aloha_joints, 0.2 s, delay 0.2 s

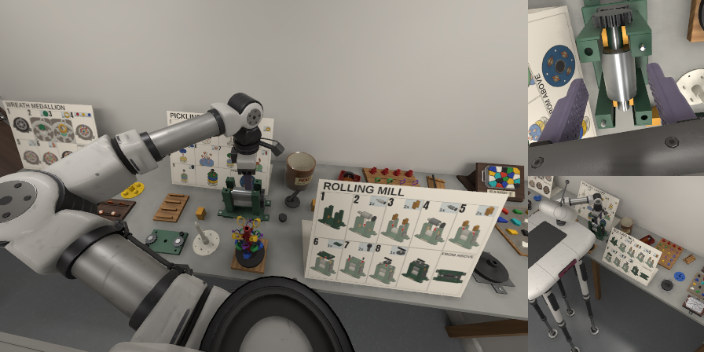R joints -80 106 78 120 71 92 39, 624 116 1052, 1 2 -100, -99 -14 -1, 56. Torso joints 665. Base. Head 9 46. Camera 250 12 1458, 69 10 -72, 15 -99 0
[-1.389, 1.854, 1.363, 2.103, 1.241, 1.607, 0.686, 0.51, 0.665, 0.000, 0.000, 0.000, 0.149, 0.798]

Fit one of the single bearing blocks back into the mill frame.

[-1.275, 1.919, 1.367, 2.098, 1.179, 1.568, 0.279, 0.31, 0.665, 0.000, 0.000, 0.000, 0.147, 0.798]
